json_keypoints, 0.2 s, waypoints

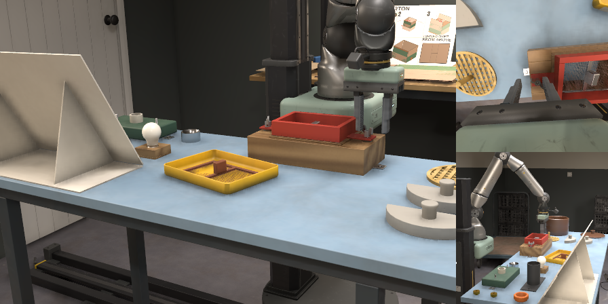R 255 -385 90, 0 0 -100, -100 0 0, 44. Base. Camera 646 -1536 385, -52 81 -28, 84 53 -4
{"arm": {"points": [255.1, -385.4, 209.6, 287.2, -385.3, 89.7, 223.4, -385.4, 89.6]}, "base": [0.0, 0.0, 0.000]}

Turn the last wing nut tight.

{"arm": {"points": [259.0, -366.9, 209.6, 290.7, -366.5, 89.6, 227.0, -366.5, 89.7]}}
